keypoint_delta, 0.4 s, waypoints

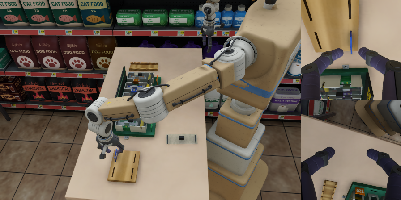R 264 874 1227, 0 100 0, 15 0 -99, 54, tips 0 -36 146, 0 35 146. L -219 957 615, 2 99 17, -99 0 11, 25, tips 0 21 146, 0 -21 147. Base. Camera 1051, -4 72 69, 100 6 0

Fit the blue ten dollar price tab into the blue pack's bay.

R500500500499500505500500496t500500500i500501500 L500531514513501501489500504t500492498i500509498 B500500500
